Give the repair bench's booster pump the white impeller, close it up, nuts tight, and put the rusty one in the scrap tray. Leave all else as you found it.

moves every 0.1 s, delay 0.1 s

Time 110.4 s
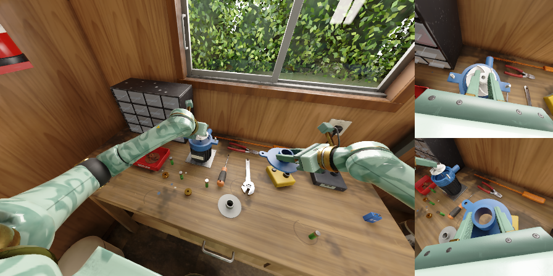C542 R568596337460562568586500550046e627570238 L491600378522567571595500470018e418585307 E517541

L500505499
L500505499
L499505499
L499506499
L499506500
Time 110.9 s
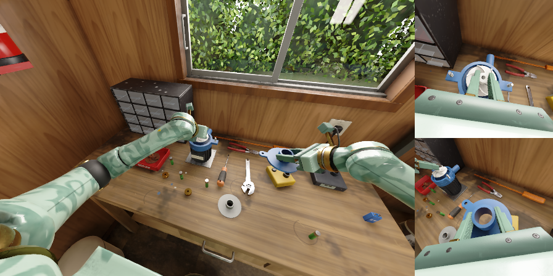C542 R568596337460562568586500550046e627570238 L491603378522567571595500470018e418587306 E517541

L500505500
L500505499
L500506499
L500508499
L500509500
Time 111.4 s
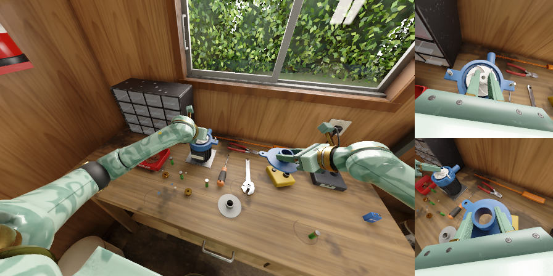C542 R568596337460562568586500550046e627570238 L491606379522566571595500470018e418587306 E517541

L500510500
L500512500
L500513500
L500514500
L500515500
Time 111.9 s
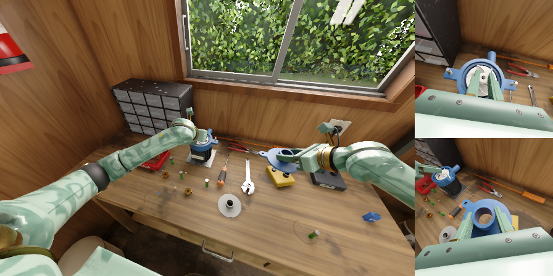C542 R568596337460562568586500550046e627570239 L491608379523565572595500470018e417588305 E517541

L500515500
L500514500
L500514500
L500513500
hold
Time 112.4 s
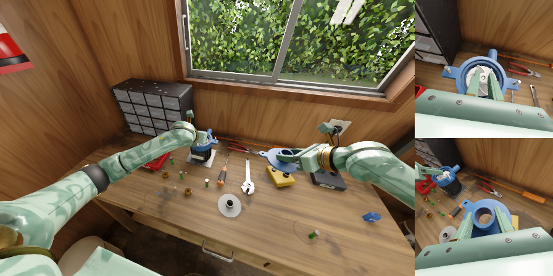C542 R568596337460562568586500550046e627570239 L491610379523565572596500470018e417589305 E517541

hold
L499508500
L499504500
L499501499e503501500
L499498499
hold
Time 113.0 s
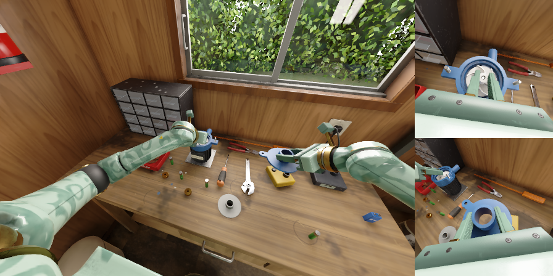C542 R568596337460562568586500550046e627570238 L491610378522566571595500470018e417589304 E517541

L499497499
hold
hold
L499499499
hold
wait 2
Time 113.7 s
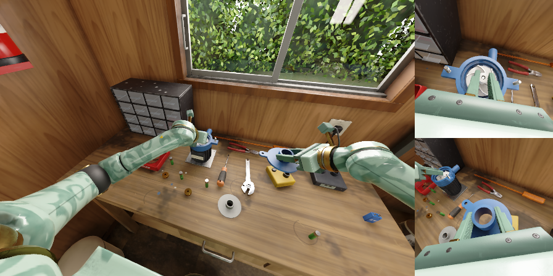C542 R568597337460562568586500550046e627570238 L491610378522567571595500470018e418589304 E517541

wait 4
L499499499500500500526
hold
hold
hold
L501497499
L500485499
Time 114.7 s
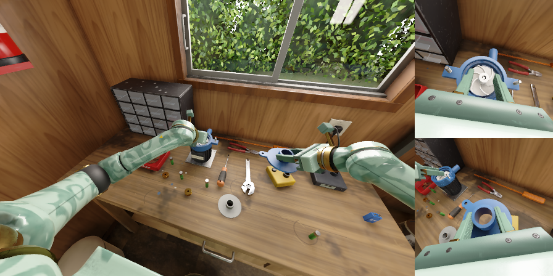C542 R568597337460562568586500550046e627570238 L491610378522567571595500470044e418589304 E517541

L500475497
L502477487500503500500
L506488474500507500500
L510500457500512500500
L513509444501516500503
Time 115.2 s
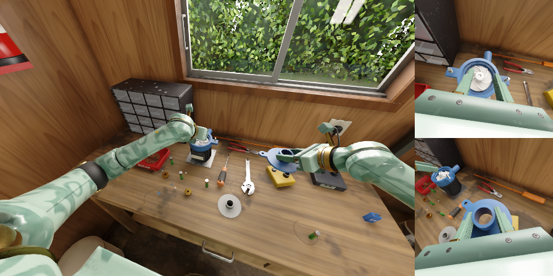C542 R568597337460562568586500550046e627570238 L493602371527567569593500464044e414587304 E517541

L514515437501518499500
L515519436500520499500e480510478
L516522437500521499500
L517523437500521499503
L518525437500521499500
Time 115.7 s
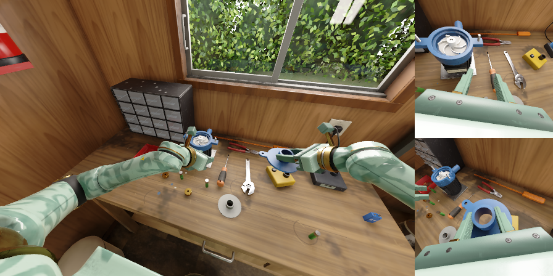C542 R568597337460562568586500550046e627570238 L501611339549566557576500435050e404592293 E517541

L518526439500521499500
L519527442501519499500
L520527449500517499500
L519525463500513500500
L515520478500508500500
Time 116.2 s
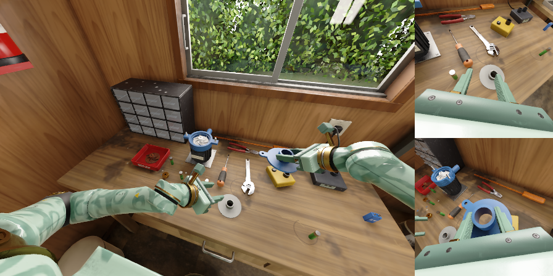C542 R568596337460562568586500550046e627570238 L511625311566565538551500414050e404598286 E517541

L509511490500504500500
hold
hold
hold
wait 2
L500499501
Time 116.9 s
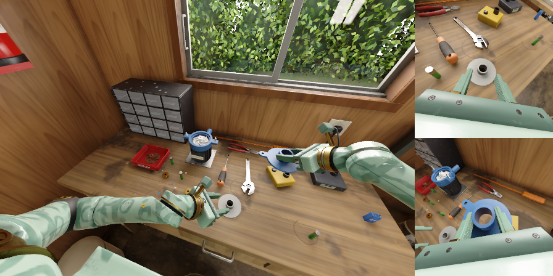C542 R568597337460562568586500550046e627570238 L514629307568565535546500411050e405599285 E517541

hold
hold
L501501500
L507509503
L513517506e512509497
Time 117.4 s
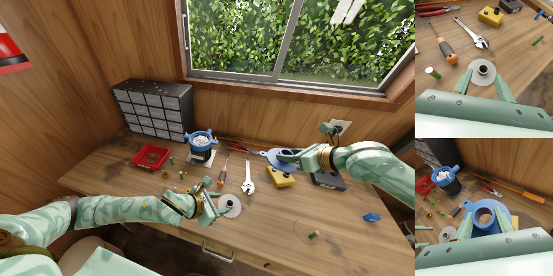C542 R568596337461562568586500550046e627570238 L515630308567565535546500411050e406600285 E517541

L515520507e514510497
L513518506e513508498
L511514505e511506500
L509510504e509505501
L507507503
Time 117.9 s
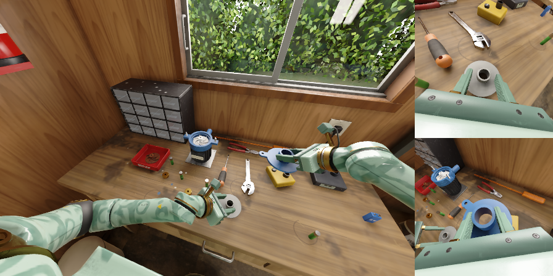C542 R568597337460562568586500550046e627570238 L522639312567565535546500411050e413604285 E517541

L505504502
L503502502
hold
L500500500
L500500499500500500469
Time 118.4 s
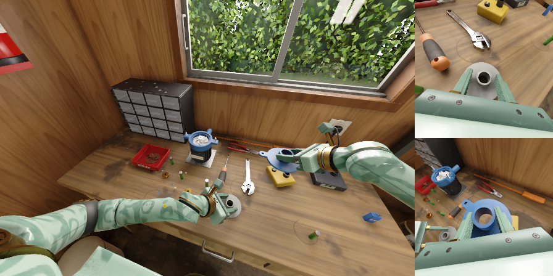C542 R568596337460562568586500550046e627570238 L524640312568565535546500411050e415604285 E517541

hold
hold
hold
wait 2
L498485502500499500500
L496470507500497500500
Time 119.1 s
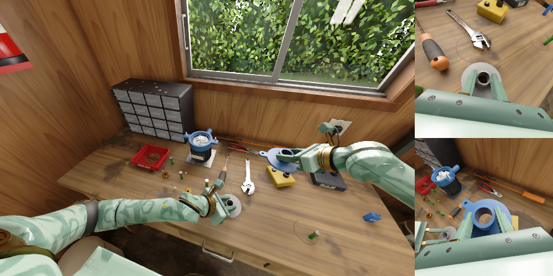C542 R568596337460562568586500550046e627570238 L523638313567565536547500412031e415604286 E517541

L492459519500494500500
L486455532500490500500
L481455542500488500500e495484518
L478459546500487500500e495483517
L476462550500486500500e495482518
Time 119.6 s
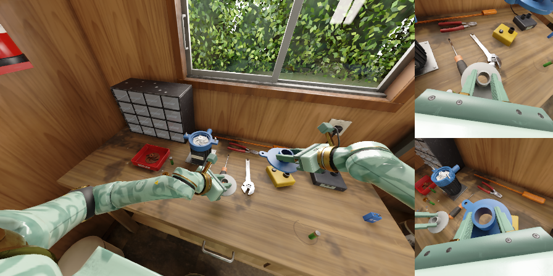C542 R568597337460562568586500550046e627570238 L516617329560565546561500421031e413597294 E517541

L476464551501486500500e496481518
L475467553501486500500e497481517
L474470554500486500500
L473473556500486500500
L474477556500486500500
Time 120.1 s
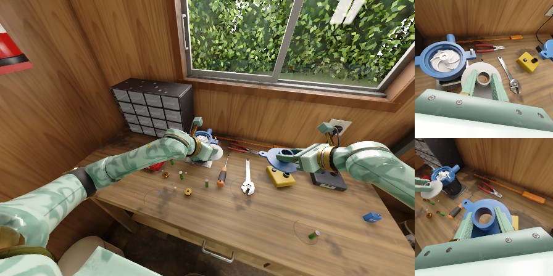C542 R568596337460562568586500550046e627570238 L502600357547565560579499438031e411586303 E517541

L474485553501488500500
L476492549501490500500
L483504534501492500500
L490512519500495500500
L496512506
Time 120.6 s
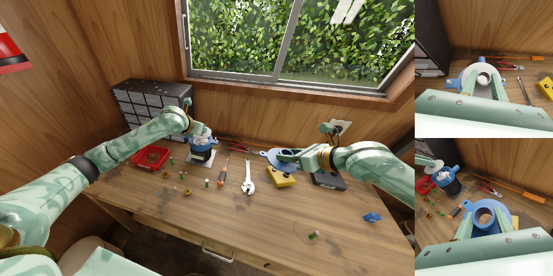C542 R568596337461562568586500550046e627570238 L492598378537565567588499452031e412582306 E517541

L498504501501499501500
hold
L500500499500500500500
L501500499
L500501499
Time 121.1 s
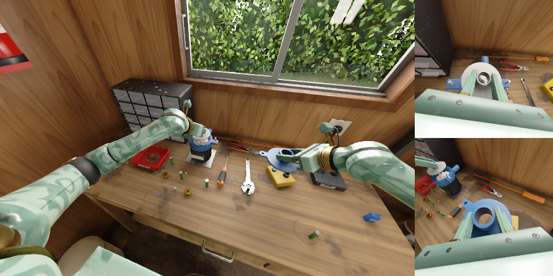C542 R568596337460562568586500550046e627570238 L492600379536565567588500453031e412583306 E517541

L500507498
L500514498e501509494
L500517499
L500516499
L500514499
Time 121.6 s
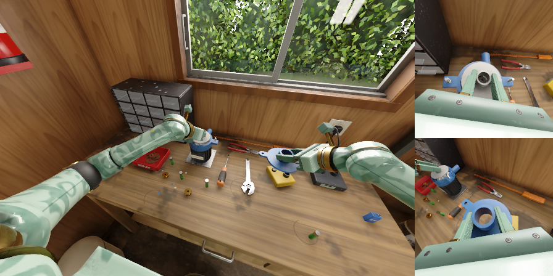C542 R568597337460562568586500550046e627570238 L492607379536565567588500453031e412586304 E517541

L500510499
L499506499
hold
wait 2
L500502499
L500501499500500500519
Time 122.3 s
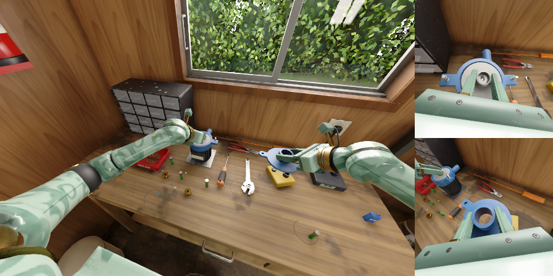C542 R568597337460562568586500550046e627570238 L492609379536564567588500453031e412587304 E517541

hold
hold
hold
L499496499
L499485499499500500500
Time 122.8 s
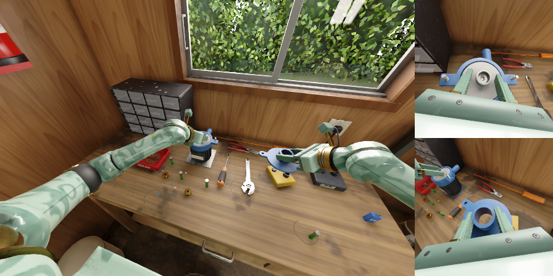C542 R568596337460562568586500550046e627570238 L492609378536564567588500453050e412587303 E517541

R498498500 L497475499499499501500
R487498506 L490477493496495503500
R474498513 L480486486492491504500
R459498521500499500500 L470498479488487505500
R450497526 L464507475485484506500
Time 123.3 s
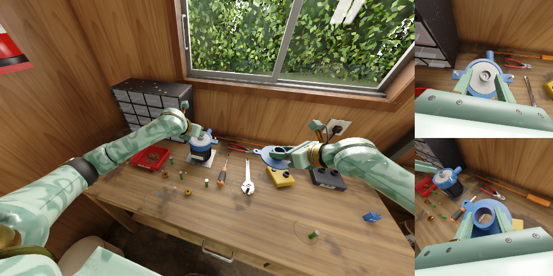C542 R559596342460562567586501551046e622572247 L485601373525573564593500463050e410582306 E517541

R445497528501498500500 L464512474483483505500
R445497527 L466514475483483504497
R445497527500498500500 L468516475483482504497
R445497528 L470517475482482503500
R444497528500498500500 L470518476482482502500e490495497
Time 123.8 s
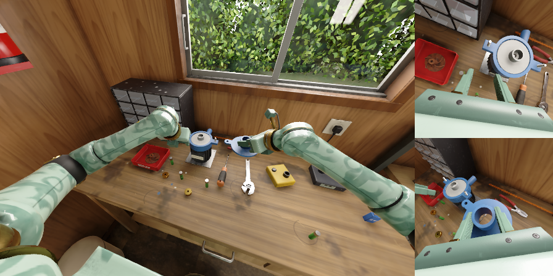C542 R527596359458563566584501554046e602574269 L466609359502591541600499497047e404578305 E517541

R445498527 L471520476482483501500
R445498527501498501500e447498527 L472522475482483499500
R445498527 L474524476482483498500
R446499526501499500500 L476528477483483497500
R450500524500499500500 L479530480484484497500
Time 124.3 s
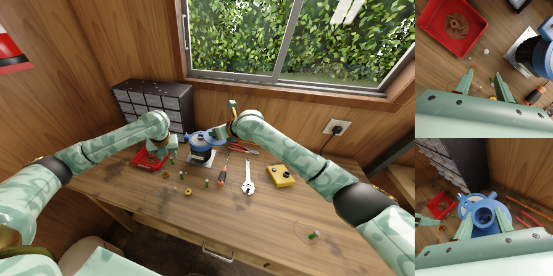C542 R502596372456562565583501556046e574572283 L454620349497599514597499524047e397576300 E517541

R460500520500499500500 L486529485487487497500
R473501513 L493524491491490497500
R487500506 L498514495
hold
L501499499500500500500
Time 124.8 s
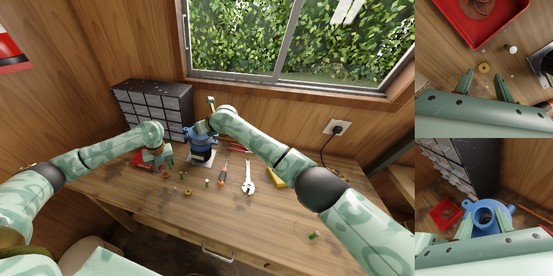C542 R489597378456563564583501556046e558567286 L450631344500600500592500538047e395578297 E517541

hold
hold
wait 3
R500498499 L501499499
hold
L500499499
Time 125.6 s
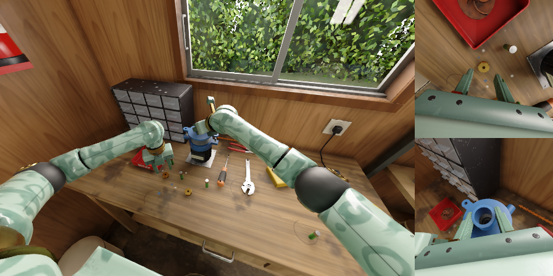C542 R489597378456563564583501556046e559567286 L451631344500600500592500538047e396578298 E517541

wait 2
L500500499
R500500499 L500503499
R500501499 L500505500
R500502499 L499506500
R500502499 L499505500
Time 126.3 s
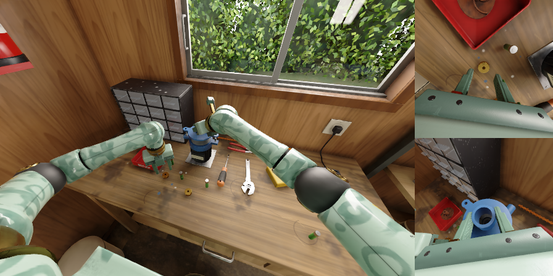C542 R489598378456562564583501556046e558567286 L450632345500600500592500538047e396579297 E517541

R500502499 L499505500
R500501499 L500505500
R501501499 L500505500
R501502499 L500505499
R500502499 L499505499
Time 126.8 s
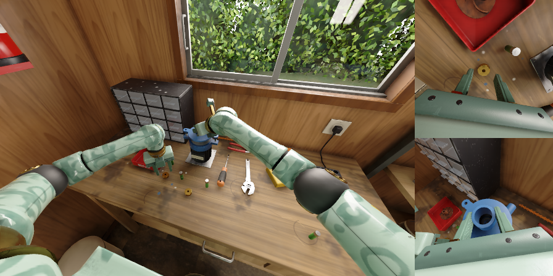C542 R489599378456562564583501556046e558568286 L450635345500600500592500538047e396580297 E517541

R500502499 L499505500
R500502499 L500505500
R501503499 L500506499
R500502499 L500506499
R500502499 L500505499
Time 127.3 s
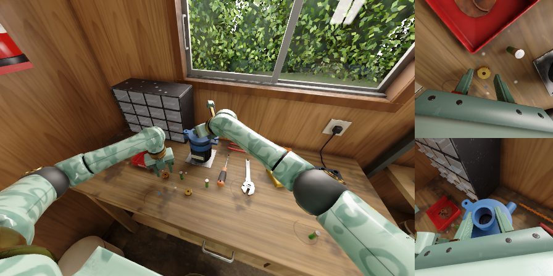C542 R489601378456562564583501556046e558569285 L450638345500600500592500538047e397582296 E517541

R500503499 L501504499
R501504499 L500505499
R500505499 L500505499
R500504499 L500504500
R500504499 L500504500
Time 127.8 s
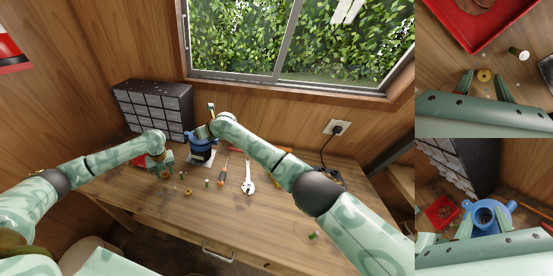C542 R489604378456562564583501556046e557570285 L450641345500600500592500538047e397583295 E517541

R501504499 L500503499
R500504499 L500502499
R500501499 L500501499
hold
hold
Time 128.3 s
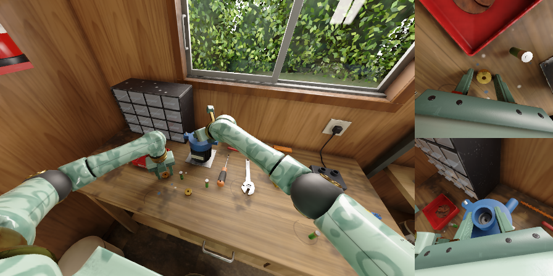C542 R489606378456562564583500556046e557571285 L450643345500600500592500538047e398584295 E517541

hold
hold
L500499500500500500469
L500500500
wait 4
L501489500500492500500e500499502
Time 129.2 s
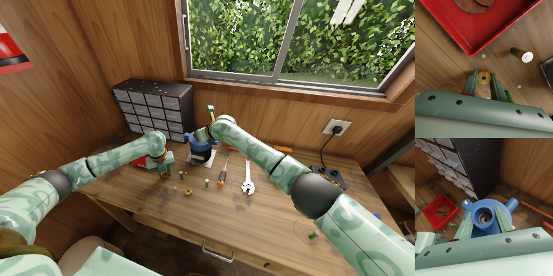C542 R489606378456562565583500556046e557571285 L450643345500600500592500538027e398584295 E517541

R500500500500500500529 L502478502500482500500
L505472507500468500500
R500497499 L507473511499456500500
R504489493 L509475513499449501500
R511481487 L509477514499448501500
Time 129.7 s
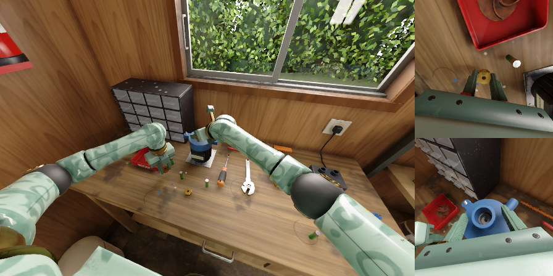C542 R489605378456562565583500556075e559571285 L452631348500600500562500579027e399578301 E517541

R524478479 L509479514500448501500
R536479473500501500500 L510480514500448500500
R546483467499502500500 L510481513500448500500
R551485465499503500505 L509481513500448500500e510489512
R555487464499503500500 L508482513500448501500e511489512
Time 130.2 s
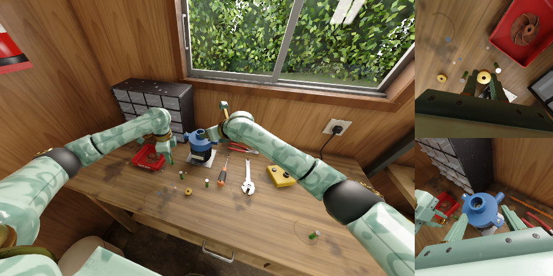C542 R508595363458562566584500554079e584574279 L457620356500600500464500593027e404572308 E517541

R556488463499503500504 L508483513500447501500e511488512
R556489463499503499500 L509483514500447500500
R556490464499503499503 L509482514500448500500
R557490464499503500500e547494460 L509483514500448500500
R557491464499503500504e544492455 L509483513500448500500
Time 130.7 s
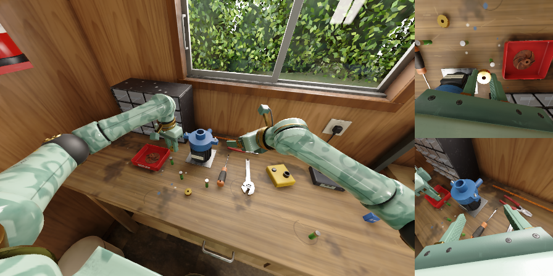C542 R535589347462563567587500549086e611573261 L461613363500600500406500535027e410564314 E517541

R557491464499502500500e542488451 L509483514500447500500
R557491464499502500500e539484448 L510483514501448501500
R556492465499503499500 L509484514500448501500
R553493466 L510482515500448500500
R543494472499501500500 L510481516501447500500
